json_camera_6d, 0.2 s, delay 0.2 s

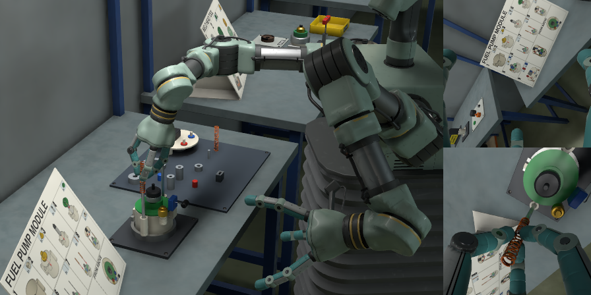R -188 61 1771, -32 86 38, 85 44 -28, 9, tips 0 -12 145, 11 6 146, -11 8 146. L 81 162 1291, -86 15 48, 49 2 87, 142, tips 0 82 147, 71 -41 147, -71 -41 147. Base. Camera 1062, 2 -89 -46
{"right": {"position": [-0.188, 0.061, 1.771], "rotation": [0.415, -0.235, 0.879, 0.850, 0.445, -0.282], "gripper": 0.009, "thumb": [0.000, -0.012, 0.145], "index": [0.011, 0.006, 0.146], "middle": [-0.011, 0.008, 0.146]}, "left": {"position": [0.081, 0.162, 1.291], "rotation": [-0.118, -0.989, 0.092, 0.490, 0.022, 0.871], "gripper": 0.142, "thumb": [0.000, 0.082, 0.147], "index": [0.071, -0.041, 0.147], "middle": [-0.071, -0.041, 0.147]}, "base": [0.000, 0.000, 0.000]}

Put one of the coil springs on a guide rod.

{"right": {"position": [-0.189, 0.112, 1.797], "rotation": [0.415, -0.234, 0.879, 0.850, 0.445, -0.282], "gripper": 0.000, "thumb": [-0.001, -0.005, 0.141], "index": [-0.001, 0.003, 0.139], "middle": [0.001, -0.001, 0.138]}, "left": {"position": [0.081, 0.162, 1.291], "rotation": [-0.119, -0.989, 0.092, 0.490, 0.023, 0.871], "gripper": 0.142, "thumb": [0.000, 0.082, 0.147], "index": [0.071, -0.041, 0.147], "middle": [-0.071, -0.041, 0.147]}, "base": [0.000, 0.000, 0.000]}
